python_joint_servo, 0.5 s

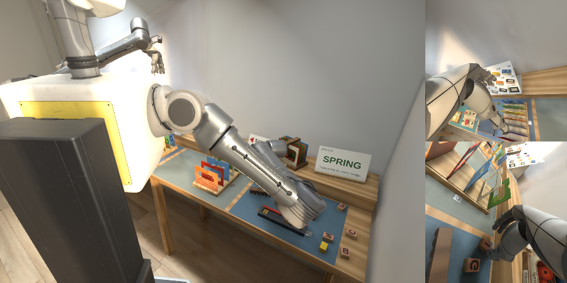R joints -14 51 -3 115 53 -48 -35, 479 -482 67, 24 -20 -95, 73 68 4, 48, tips 13 19 134, 26 83 136, 7 83 135, -11 44 71. L joints 85 40 -51 104 60 -102 72, 689 56 523, 0 0 -100, -100 0 0, 104, tips 9 10 133, 25 -112 135, 6 -113 135, -11 -113 131. Torso joints 840. Base. Camera -435 -365 701, 88 11 -45, 11 -99 -3
right.servo_j([-0.246, 0.883, -0.045, 2.001, 0.932, -0.842, -0.604])
right.gripper.move(0.048)
right.move_thumb(0.013, 0.019, 0.134)
right.move_index(0.026, 0.083, 0.136)
right.move_middle(0.007, 0.083, 0.135)
right.move_ring(-0.011, 0.044, 0.071)
left.servo_j([1.484, 0.691, -0.884, 1.808, 1.044, -1.778, 1.251])
left.gripper.move(0.104)
left.move_thumb(0.009, 0.010, 0.133)
left.move_index(0.025, -0.112, 0.135)
left.move_middle(0.006, -0.113, 0.135)
left.move_ring(-0.011, -0.113, 0.131)
torso.move(0.840)
base.move(0.000, 0.000, 0.000)

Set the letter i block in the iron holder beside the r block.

right.servo_j([-0.208, 0.864, -0.099, 1.888, 0.963, -0.782, -0.691])
right.gripper.move(0.030)
right.move_thumb(0.015, 0.026, 0.134)
right.move_index(0.026, 0.071, 0.136)
right.move_middle(0.007, 0.073, 0.135)
right.move_ring(-0.011, 0.043, 0.070)
